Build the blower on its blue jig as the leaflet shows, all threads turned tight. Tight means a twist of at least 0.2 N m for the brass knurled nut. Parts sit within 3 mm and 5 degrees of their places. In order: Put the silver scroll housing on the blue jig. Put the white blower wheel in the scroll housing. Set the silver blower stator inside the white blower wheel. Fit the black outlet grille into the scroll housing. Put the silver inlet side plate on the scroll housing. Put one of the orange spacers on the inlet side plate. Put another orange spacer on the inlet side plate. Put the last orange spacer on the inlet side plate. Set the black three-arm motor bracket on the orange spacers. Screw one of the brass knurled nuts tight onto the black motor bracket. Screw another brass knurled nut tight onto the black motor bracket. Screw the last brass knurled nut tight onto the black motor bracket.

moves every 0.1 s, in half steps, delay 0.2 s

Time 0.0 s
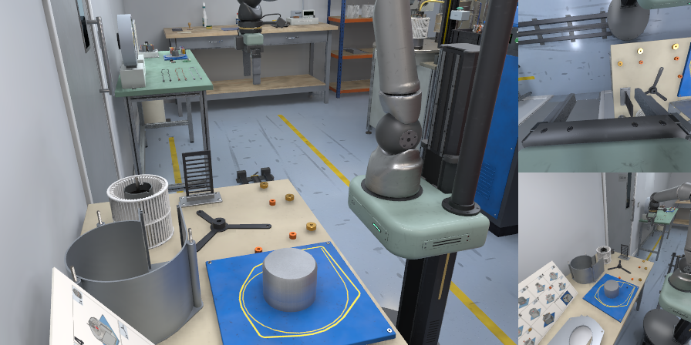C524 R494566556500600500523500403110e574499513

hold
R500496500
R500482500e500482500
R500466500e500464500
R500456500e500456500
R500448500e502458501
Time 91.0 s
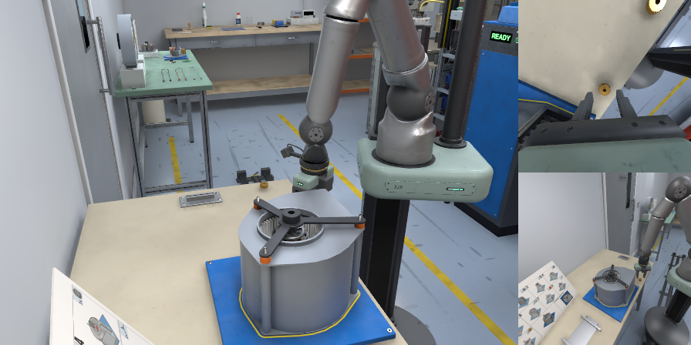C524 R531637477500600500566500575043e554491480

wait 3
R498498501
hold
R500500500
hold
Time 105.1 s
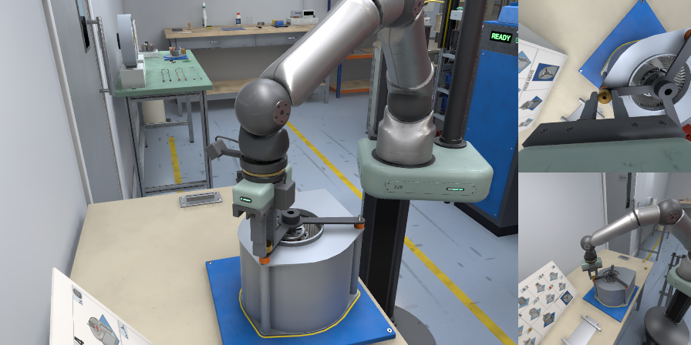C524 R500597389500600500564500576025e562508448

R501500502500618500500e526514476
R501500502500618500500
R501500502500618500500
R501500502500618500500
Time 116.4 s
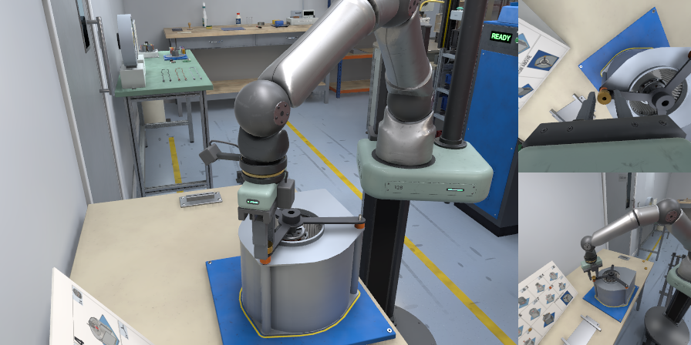C524 R500598390500600500506500600033e557507453

R500500500500392500500
R500500500500434500500
R501500498500478500467
hold
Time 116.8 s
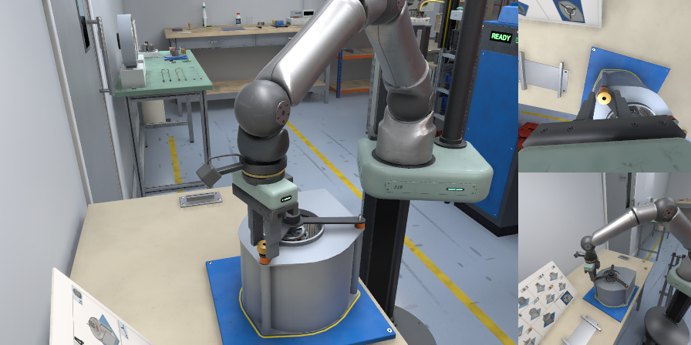C524 R500598390500600500438500579033e553507456

hold
hold
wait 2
R499500502500550500500
R499500502500600500500
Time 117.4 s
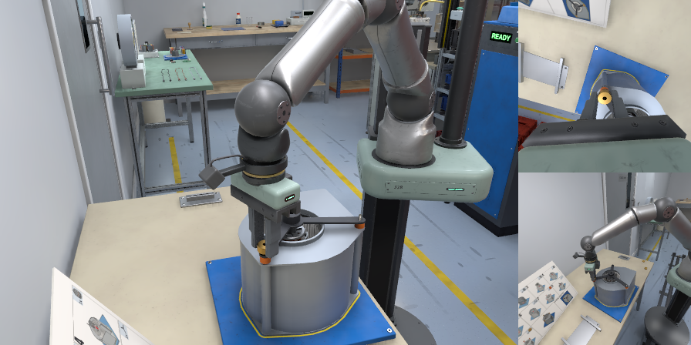C524 R500598390500600500437500578025e553507455

R499500502500614500500
R500500500500616500500e527504479
R500500500500616500500
R500500500500616500500
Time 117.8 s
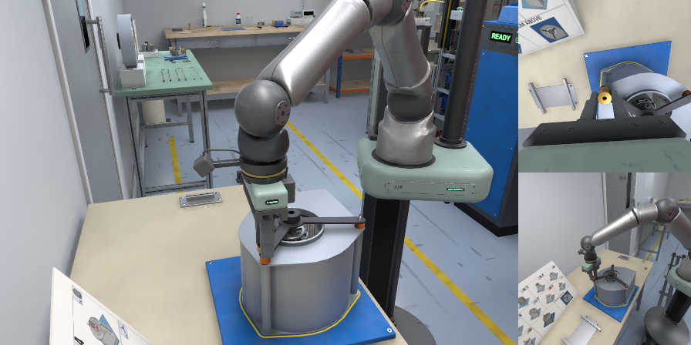C524 R500598390500600500503500600025e558507452

R500500500500616500500
R500500500502616501500
R500500500502616501500e526512476
R500500500500616500500
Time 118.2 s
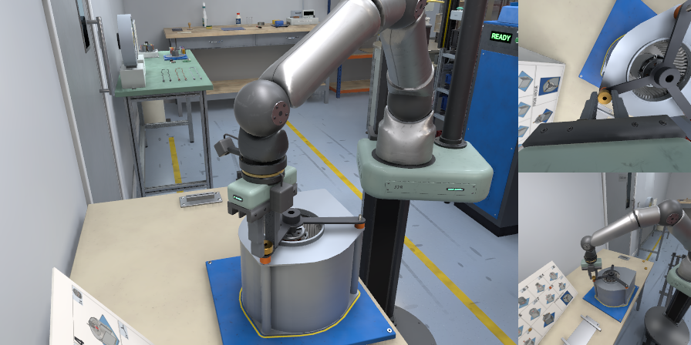C524 R500598390500600500580500559025e563509448

R500500500500616500500
R498500499500616500500
R498500499500616500500e524516476
R498500499502614501500
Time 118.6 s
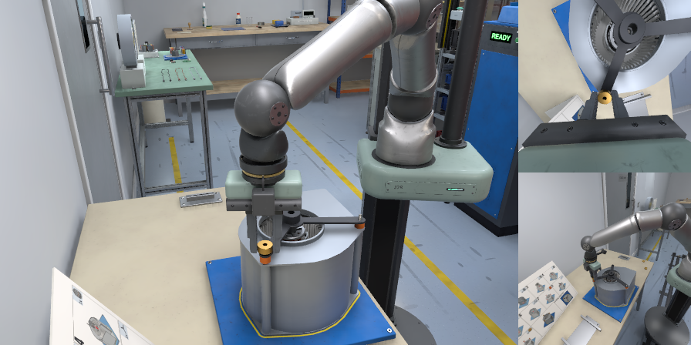C524 R501598390500600500597500474025e568511443

R500500500502616501500
R500500500499616502500
R500500500499616502500
R500500500500616500500e521522479
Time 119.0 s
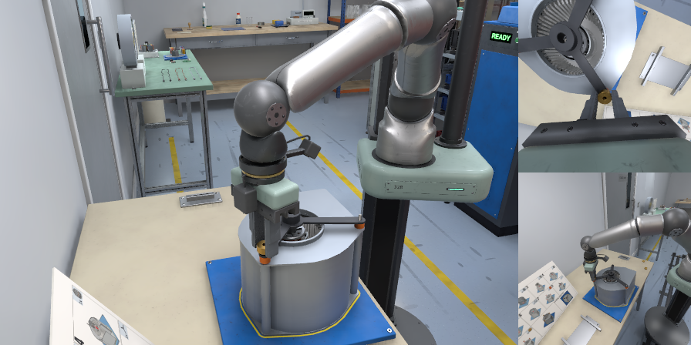C524 R500598390501600500540500408025e572515439

R499500502500616500500
R499500502500616500500
R499500502500616500500
R499500502502614501500e516526480
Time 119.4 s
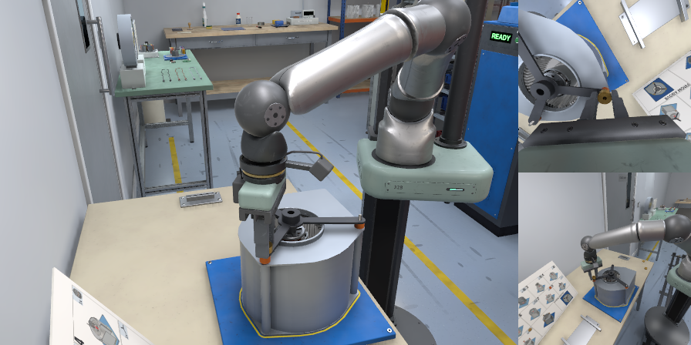C524 R500598390500600500453500412025e577519434

R499500502502616501500
R500500500500616500500
R499500502500616500500
R499500502500608500500e513526483
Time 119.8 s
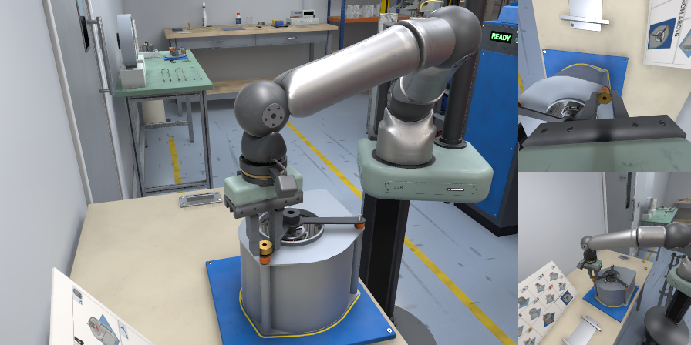C524 R500598390500600500402500481025e580524431

R499500502500566500500
R502500501502522501510
R502500501502504501508
hold
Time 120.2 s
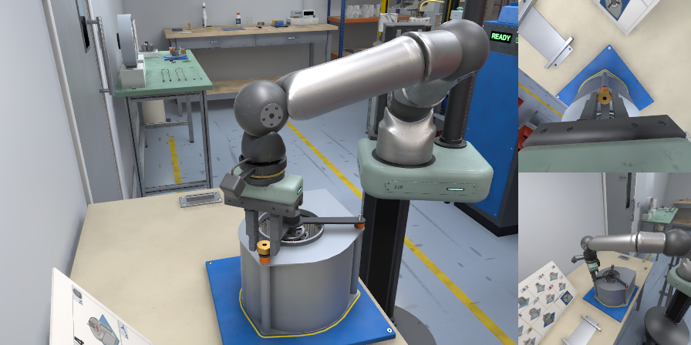C524 R500598390500600500409500542026e581528428

hold
R498500499500492500500
R500500500500452500500
R500502500500410500500
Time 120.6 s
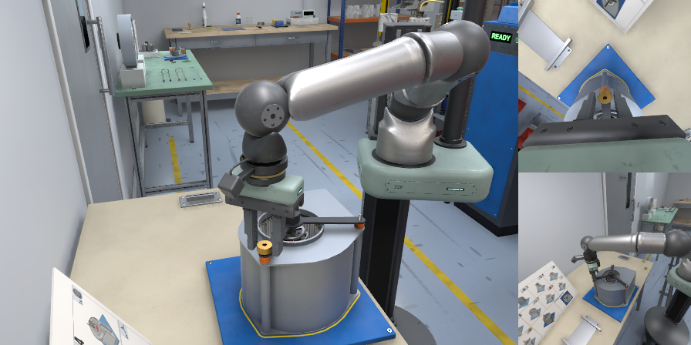C524 R500598390500600500409500542033e581528428

R499500502500394500500
R500500500500392500500e487478515
R500500500500390500500
R500500500501390498500
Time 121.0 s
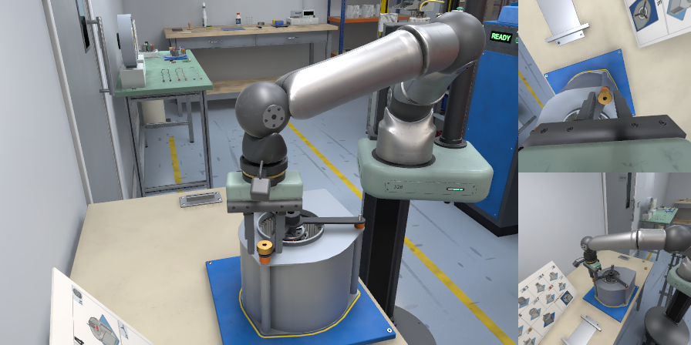C524 R500598390500600500403500477033e579523432

R499500502501392498500e485484515
R500500500500390500500
R501500498500390500500
R498498501500392500500
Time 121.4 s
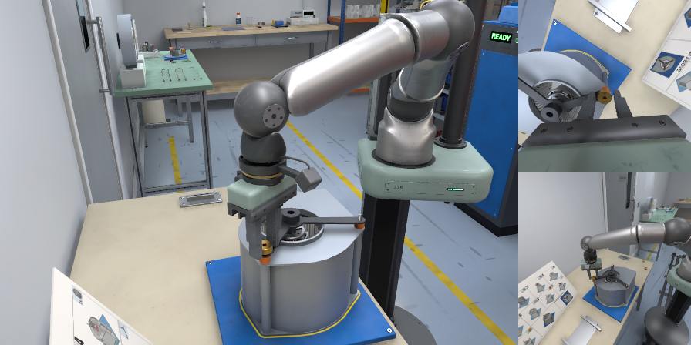C524 R501598390500600500463500407033e576518435

R499500502500392500500
R502500501500390500500e485486515
R500500500500390500500
R501500498500390500500
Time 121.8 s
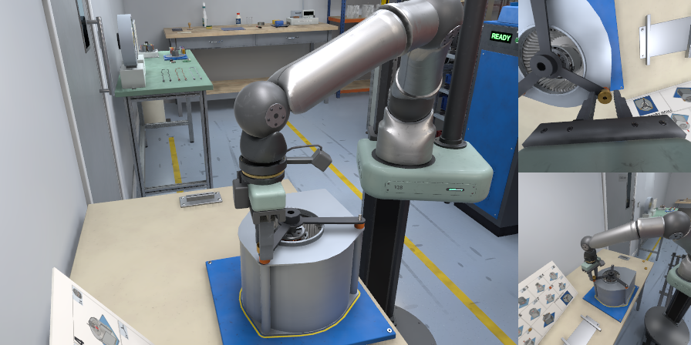C524 R500598390500600500535500406033e572514439

R500500500500392500500
R500500500500392500500
R500500500500390500500e481490515
R500498500500390500500
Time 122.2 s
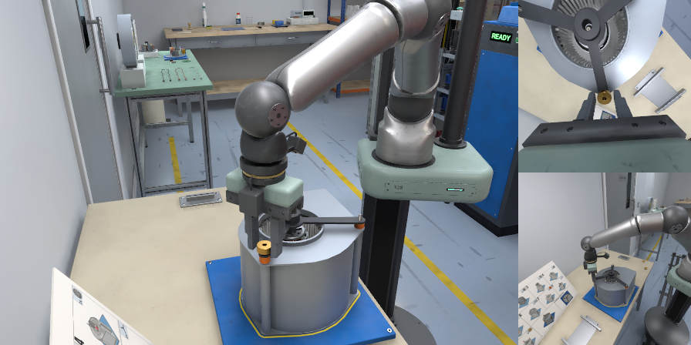C524 R500598390500600500593500464033e567511444

R500500500500392500500
R500500500500392500500
R500500500500392500500
R500500500500398500500
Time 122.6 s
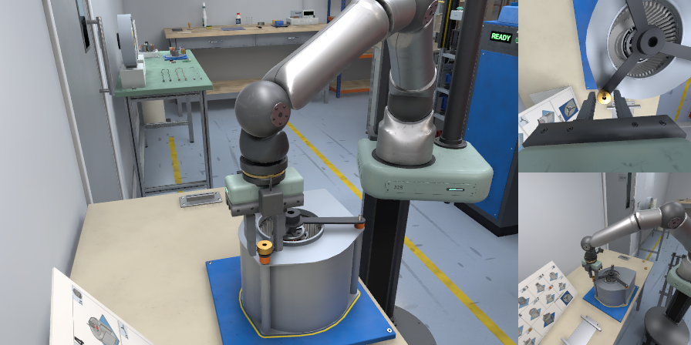C524 R500598390500600500589500546033e563509448

R500500500500436500500
R500500500500478500467e502500499
hold
hold
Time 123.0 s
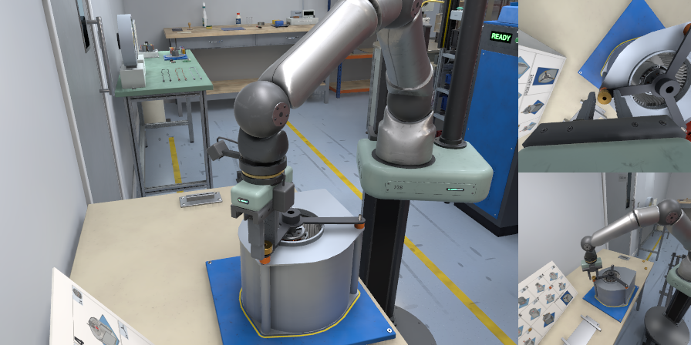C524 R500598390500600500547500588033e560508450

hold
hold
hold
R500500500500538500500
R500500500500576500500
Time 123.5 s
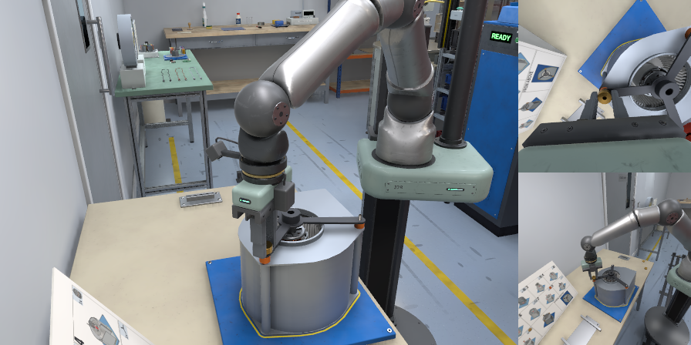C524 R500598390500600500547500588025e560508450

R500500500500588500500
R500500500500588500500
R500500500500586500500
R500500500500586500500
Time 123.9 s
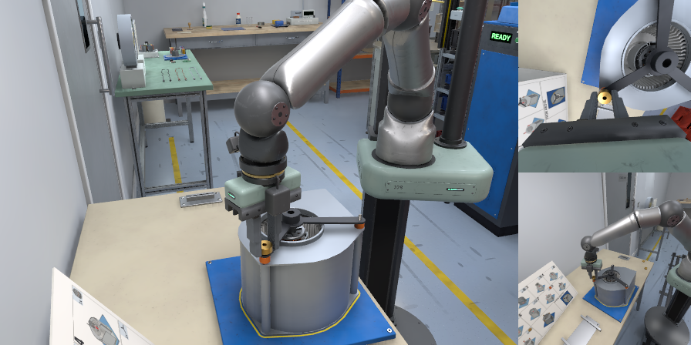C524 R500598390500600500590500544025e563509447

R500500500502586501500e520512481
R500500500500588500500
R500500500500588500500
R500500500500586500500
